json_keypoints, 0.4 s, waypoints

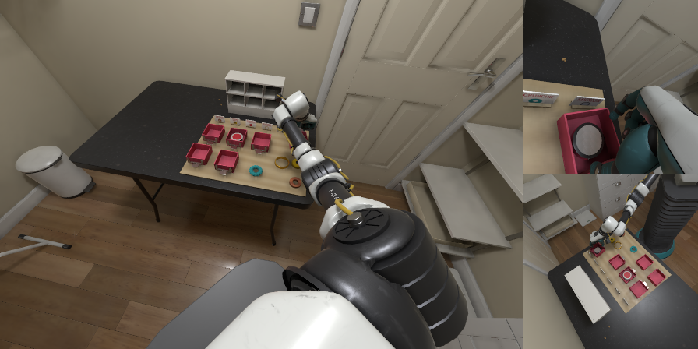R 485 -658 825, 0 0 -100, 11 -99 0, 41, tips 14 8 124, 15 85 126, 6 44 68, -10 41 60, -22 40 54. Base. Head -40 49. Camera 87 -56 1387, 44 -42 -79, -64 -77 5
{"arm": {"points": [484.4, -657.0, 945.4, 481.3, -627.2, 825.3, 487.9, -687.9, 825.6], "thumb": [14.3, 8.1, 124.5], "index": [15.4, 84.8, 125.7], "middle": [6.4, 43.6, 67.7], "ring": [-9.7, 41.3, 60.0], "little": [-21.7, 40.2, 54.5]}, "base": [0.0, 0.0, 0.000], "head": [-0.698, 0.854]}

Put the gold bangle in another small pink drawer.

{"arm": {"points": [443.3, -534.0, 941.0, 437.4, -496.6, 821.1, 449.2, -570.6, 820.9], "thumb": [15.4, -0.9, 124.5], "index": [15.4, 94.9, 125.7], "middle": [6.4, 43.3, 74.3], "ring": [-9.7, 41.3, 64.7], "little": [-21.8, 40.1, 58.6]}, "base": [0.1, 0.1, 0.000]}
